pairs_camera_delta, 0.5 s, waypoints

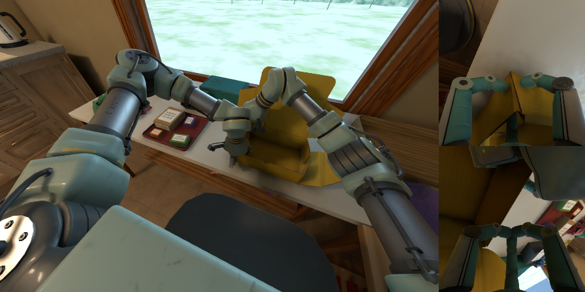R 88 -80 621, -40 46 80, -82 -57 -8, 0, tips 0 -8 133, 7 3 134, -6 3 134. L 70 46 618, 9 50 86, -64 -63 44, 25, tips 0 23 134, 14 -8 127, -19 -11 133. Base. Head 23 49. Camera 521, 0 -66 -75

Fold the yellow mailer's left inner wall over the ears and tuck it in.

R: position x=-4 y=+16 z=+22 rotation rx=+0.0 ry=+0.1 rz=+0.3 thumb thumb_x=+0 thumb_y=+4 thumb_z=-3 index index_x=-7 index_y=-3 index_z=-5 middle middle_x=+7 middle_y=-4 middle_z=-5 | L: position x=+0 y=+0 z=+0 rotation rx=-0.1 ry=-0.1 rz=+0.0 grip=-15 thumb thumb_x=+0 thumb_y=-5 thumb_z=-3 index index_x=-6 index_y=+4 index_z=-4 middle middle_x=+6 middle_y=+4 middle_z=-3 | base forward=+0 left=+0 turn_left=+0.0 | head pan=-1.0 tilt=-0.1
